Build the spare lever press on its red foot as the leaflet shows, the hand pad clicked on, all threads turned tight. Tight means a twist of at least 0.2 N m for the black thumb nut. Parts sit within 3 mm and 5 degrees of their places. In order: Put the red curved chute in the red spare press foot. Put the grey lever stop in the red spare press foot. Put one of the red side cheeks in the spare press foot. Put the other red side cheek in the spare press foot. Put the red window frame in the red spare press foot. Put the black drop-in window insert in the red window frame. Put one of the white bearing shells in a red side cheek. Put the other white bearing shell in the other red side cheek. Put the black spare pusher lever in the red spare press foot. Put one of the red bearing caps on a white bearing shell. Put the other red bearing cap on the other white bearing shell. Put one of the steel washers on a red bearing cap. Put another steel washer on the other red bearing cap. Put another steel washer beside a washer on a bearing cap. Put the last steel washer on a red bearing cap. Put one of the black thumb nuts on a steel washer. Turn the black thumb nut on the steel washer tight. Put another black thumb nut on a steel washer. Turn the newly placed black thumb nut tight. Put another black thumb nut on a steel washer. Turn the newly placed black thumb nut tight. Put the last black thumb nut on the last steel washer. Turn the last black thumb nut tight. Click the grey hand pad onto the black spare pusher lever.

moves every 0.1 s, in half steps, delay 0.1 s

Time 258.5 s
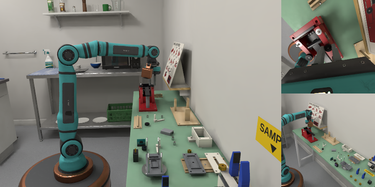C515 R519590630500600500596500471024

R498498497500502500510
R498498497500502500508
hold
R497496500
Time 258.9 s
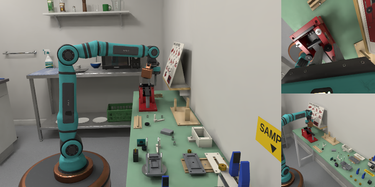C515 R519591630500600500595500470032

R497496500
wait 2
R499496498500500500506
R498492497
R498482494500498500500
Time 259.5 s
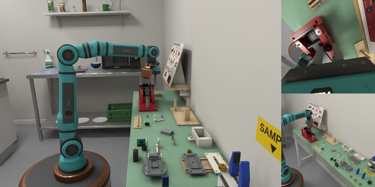C515 R519590630500600500595500470038

R495472486500494500500
R493464468500484500500
R489462443500470500500
R487470410500452500500
